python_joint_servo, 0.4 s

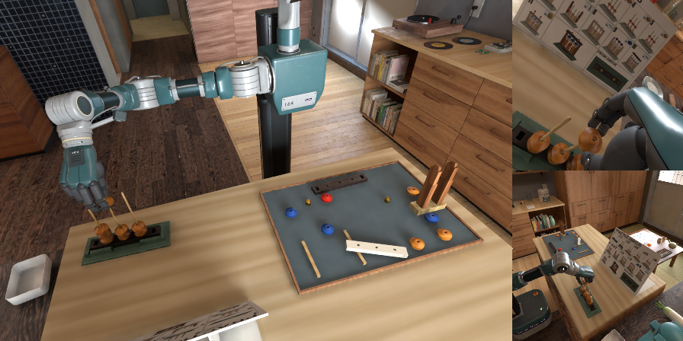R joints 99 101 -78 81 96 -73 -17, 397 -628 971, 2 0 -100, 100 -7 2, 27, tips 15 25 125, 24 68 126, 7 66 126, -10 41 65, -21 39 58. Torso joints 563. Base. Camera 980 -398 1444, -74 20 -64, 30 95 -6
arm.servo_j([1.729, 1.765, -1.370, 1.413, 1.668, -1.277, -0.296])
arm.gripper.move(0.027)
arm.move_thumb(0.015, 0.025, 0.125)
arm.move_index(0.024, 0.068, 0.126)
arm.move_middle(0.007, 0.066, 0.126)
arm.move_ring(-0.010, 0.041, 0.065)
arm.move_little(-0.021, 0.039, 0.058)
torso.move(0.563)
base.move(0.000, 0.000, 0.000)

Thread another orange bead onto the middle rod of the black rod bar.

arm.servo_j([1.706, 1.785, -1.410, 1.433, 1.688, -1.216, -0.302])
arm.gripper.move(0.024)
arm.move_thumb(0.015, 0.027, 0.124)
arm.move_index(0.024, 0.067, 0.125)
arm.move_middle(0.007, 0.065, 0.126)
arm.move_little(-0.021, 0.039, 0.057)
